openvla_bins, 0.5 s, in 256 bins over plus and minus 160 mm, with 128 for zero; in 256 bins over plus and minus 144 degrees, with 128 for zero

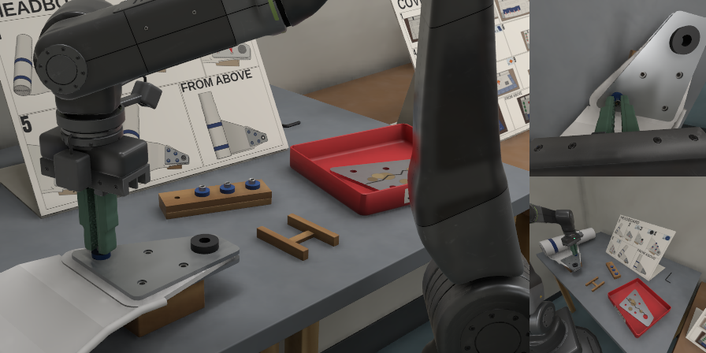R -181 69 968, -1 91 41, 87 21 -44, 8. Base. Camera 530, 1 -92 -40

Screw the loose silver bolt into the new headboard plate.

128 128 128 127 180 151 0 128 128 128
